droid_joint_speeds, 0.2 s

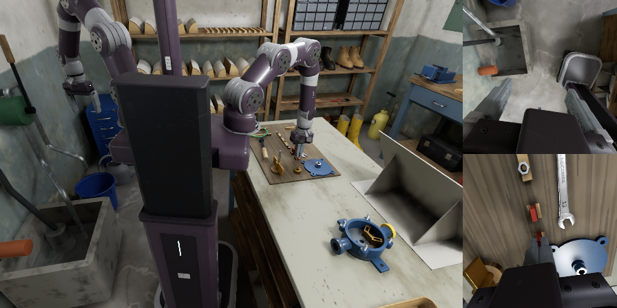R joints 48 51 26 92 0 11 -64, 314 -466 46, 0 -1 -100, 28 -96 1, 5. L joints 60 15 23 105 0 37 -60, 239 498 263, 0 0 -100, 0 -100 0, 94. Torso joints 801. Base. Camera -704 -206 716, 82 6 -56, 8 -100 2

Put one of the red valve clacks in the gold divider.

[0.03, -0.31, -0.03, 0.21, 0.00, 0.13, -0.01, 1.00, 0.00, 0.00, 0.00, 0.00, 0.00, 0.00, 0.00, 0.00, 0.000, 0.000, 0.000, 0.00]
